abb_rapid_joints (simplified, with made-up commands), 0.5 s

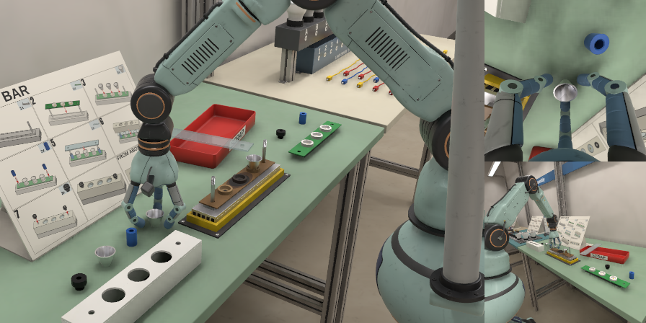R joints -26 35 94 -6 43 30, 464 232 19, 0 0 -100, 100 -1 0, 44, tips 0 -31 146, 26 15 145, -25 15 146. Torso joints 255. Base. Camera -145 1024 647, 42 -79 -45, -87 -49 5
MoveAbsJ [-25.6,34.8,94.4,-6.0,42.8,30.3], v10, fine, tool0;
g_MoveTo 43.7;
Set_thumb [0.0,-30.5,145.5];
Set_index [25.6,14.9,145.4];
Set_middle [-25.4,14.8,145.6];
Set_torso [255.5];
Set_base [0.0,0.0,0.0];

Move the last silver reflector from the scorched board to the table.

MoveAbsJ [-25.8,32.7,94.2,-5.8,45.2,30.1], v50, fine, tool0;
g_MoveTo 47.2;
Set_thumb [0.0,-31.6,146.5];
Set_index [27.6,15.9,146.4];
Set_middle [-27.4,15.8,146.5];
Set_base [-0.1,-0.2,0.0];
